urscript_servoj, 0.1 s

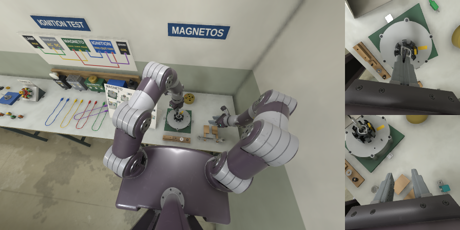R joints 30 27 60 82 85 38 20, 428 -242 934, 39 48 -79, 77 -64 -1, 40. L joints -21 43 21 86 1 30 -110, 465 29 967, 0 -1 -100, 76 -65 0, 3. Torso joints 829. Base. Camera 9 6 1688, 49 6 -87, 11 -99 0
servoj([0.5156, 0.4640, 1.0461, 1.4274, 1.4809, 0.6563, 0.3444]) # right
rq_move(145) # right
servoj([-0.3719, 0.7498, 0.3649, 1.4957, 0.0131, 0.5294, -1.9174]) # left
rq_move(246) # left
set_torso([0.829])
set_base([0.000, 0.000, 0.0000])

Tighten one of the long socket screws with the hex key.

servoj([-0.3715, 0.7538, 0.3638, 1.4869, 0.0190, 0.5369, -1.3812]) # left
rq_move(255) # left
